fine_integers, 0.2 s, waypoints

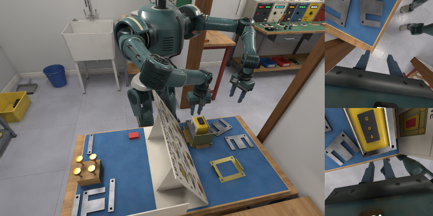R 362 -88 101, 0 0 -100, -62 -78 0, 27. L 475 124 142, 1 -1 -100, -93 36 -1, 50. Base. Camera 641 -699 693, -48 58 -66, 75 66 4
36182,-8754,10051,29655,-10367,50,2657,47489,12445,14157,-17755,25906,-201,4958,0,0,0

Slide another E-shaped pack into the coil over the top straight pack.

35060,-12238,12599,29473,-10885,51,2657,47844,8556,11792,-12076,28899,-126,4957,3,4,0
